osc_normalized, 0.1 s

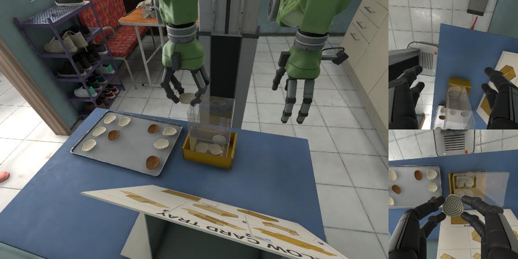R 423 -33 245, 0 -1 -100, 4 100 -1, 30, tips 18 -23 146, 18 24 147, -18 23 146, -18 -23 147. L 356 227 216, 0 0 -100, 99 15 0, 120, tips 19 68 146, 18 -68 147, -18 -68 147, -18 68 146. Base. Camera 814 107 555, -65 -21 -73, -26 97 -5

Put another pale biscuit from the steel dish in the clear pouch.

[-0.034, 0.118, -0.034, -0.004, 0.003, 0.025, 0.76, 0.000, 0.000, 0.000, 0.000, 0.000, 0.000, 0.000, 0.000, 0.000, 0.000, 0.000, 0.000, 0.002, 0.002, -0.001, 0.000, 0.000, 0.000, -0.91, 0.000, 0.000, 0.000, 0.000, 0.000, 0.000, 0.000, 0.000, 0.000, 0.000, 0.000, 0.000, 0.000, 0.000, 0.000]
